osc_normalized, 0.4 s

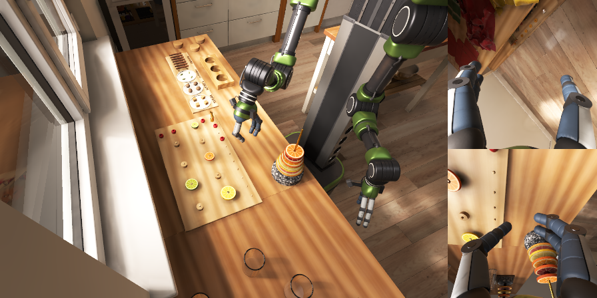R 562 65 948, -5 17 -98, -99 -12 3, 36, tips 0 -26 145, 12 27 146, -12 27 146. L 289 478 717, 31 34 -89, -76 -47 -45, 126, tips 0 75 145, 12 -74 147, -12 -74 147. Base. Camera 959 524 1640, -33 -52 -79, -84 54 0

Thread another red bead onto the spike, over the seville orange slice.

[0.174, -0.371, -0.183, -0.129, -0.001, -0.228, 0.43, 0.000, -0.004, 0.007, 0.000, 0.002, 0.007, 0.000, 0.001, 0.007, 0.000, 0.000, 0.000, 0.000, 0.000, 0.000, -1.00, 0.000, 0.000, 0.000, 0.000, 0.000, 0.000, 0.000, 0.000, 0.000, 0.000, 0.000, 0.000]
